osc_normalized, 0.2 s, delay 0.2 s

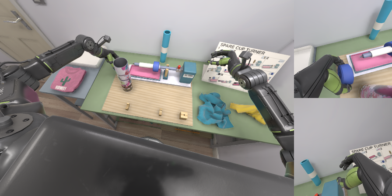R 616 -209 991, 44 70 -55, 89 -41 19, 29, tips 15 25 125, 24 68 126, 6 69 125, -10 41 66, -21 39 59. L 539 331 881, -16 -45 -88, -95 -18 26, 61, tips 16 -9 125, 24 -86 126, 7 -84 125, -10 -43 56, -22 -42 50. Base. Head 14 62. Camera 86 17 1399, 46 12 -88, 25 -97 0

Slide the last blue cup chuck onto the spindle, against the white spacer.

[0.000, 0.000, 0.000, 0.000, 0.000, 0.000, 0.40, 0.000, 0.000, 0.000, 0.000, 0.000, 0.000, 0.000, 0.000, 0.000, 0.000, 0.000, 0.000, 0.000, 0.000, 0.000, 0.129, -0.114, -0.046, -0.194, -0.008, -0.018, 0.05, 0.000, 0.000, 0.000, 0.000, 0.000, 0.000, 0.000, 0.000, 0.000, 0.000, 0.000, 0.000, 0.000, 0.000, 0.000, 0.000, 0.000, 0.000, 0.000, 0.000]
